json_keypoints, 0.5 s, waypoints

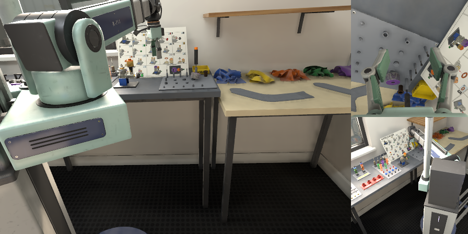R 460 465 998, 5 5 -100, 5 100 5, 63. Base. Camera 68 -543 1161, 39 81 -44, 89 -45 -5
{"arm": {"points": [454.7, 459.3, 1117.2, 458.2, 423.9, 995.3, 462.3, 507.1, 999.8]}, "base": [0.0, 0.0, 0.000]}

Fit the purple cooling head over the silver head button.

{"arm": {"points": [641.0, 382.3, 1039.3, 667.8, 354.6, 918.3, 638.4, 432.5, 922.7]}}
